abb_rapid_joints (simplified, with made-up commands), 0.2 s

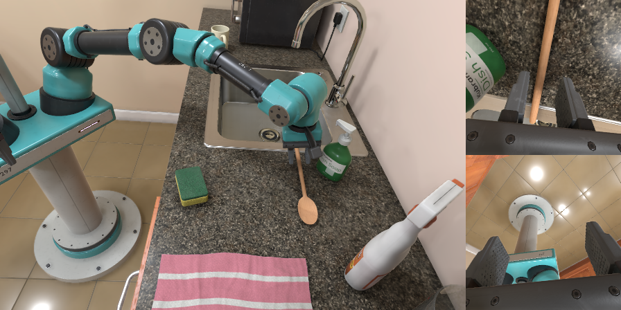R joints -15 16 104 -21 67 25, 542 -246 1136, 0 0 -100, 0 -100 0, 94. L joints -1 66 34 -23 70 -54, 879 309 951, 19 2 -98, -84 -51 -18, 34. Camera 995 -255 1475, -35 61 -71, 82 57 8
T_ROB_R: MoveAbsJ [-15.2,16.2,104.0,-21.1,66.7,24.8], v10, fine, tool0;
T_ROB_R: g_MoveTo 94.0;
T_ROB_L: MoveAbsJ [-1.3,66.2,34.1,-22.5,69.8,-53.7], v10, fine, tool0;
T_ROB_L: g_MoveTo 34.2;

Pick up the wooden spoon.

T_ROB_L: MoveAbsJ [-1.3,65.9,35.0,-22.9,68.8,-52.9], v20, fine, tool0;
